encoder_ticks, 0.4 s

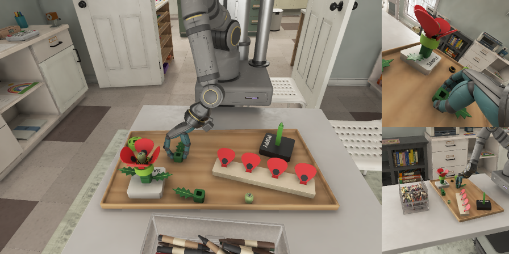R joints 33 39 30 125 82 -51 -11, 440 -126 26, 25 1 -97, 3 -100 0, 25, tips 13 19 105, 17 57 105, 3 56 105. Torso joints 500. Base. Camera 951 7 518, -80 -13 -59, -13 99 -5
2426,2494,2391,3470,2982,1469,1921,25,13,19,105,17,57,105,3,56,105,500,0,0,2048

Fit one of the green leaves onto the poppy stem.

2427,2494,2391,3470,2982,1469,1922,9,14,32,102,17,50,104,3,52,104,500,0,0,2048
